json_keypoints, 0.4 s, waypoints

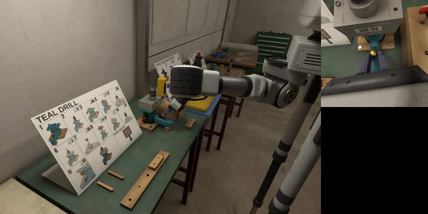R 690 -39 84, 57 11 -82, 19 -98 0, 21. Base. Camera 302 756 593, 41 -78 -47, -87 -49 5
{"arm": {"points": [622.2, -52.7, 182.2, 686.3, -19.1, 84.2, 694.1, -59.6, 84.1]}, "base": [0.0, 0.0, 0.000]}

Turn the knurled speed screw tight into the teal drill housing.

{"arm": {"points": [645.6, -45.1, 181.9, 709.7, -12.5, 83.8, 717.2, -51.9, 83.8]}, "base": [0.0, 0.1, 0.000]}
